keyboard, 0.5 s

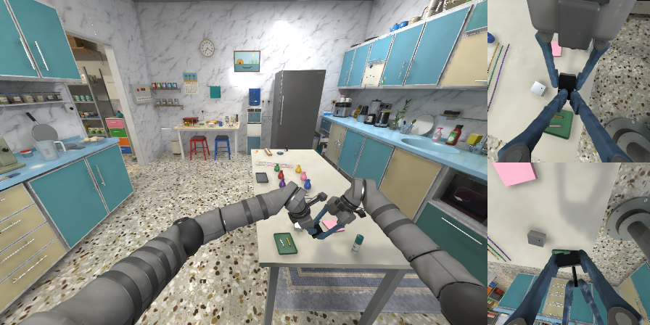R 316 550 513, -42 90 12, 16 20 -97, 39. L 274 521 492, 49 83 26, 13 23 -97, 6. Camera 1461, 0 41 91, 100 0 0

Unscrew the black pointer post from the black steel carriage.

R> x10 L> k1 q2 l1 x6
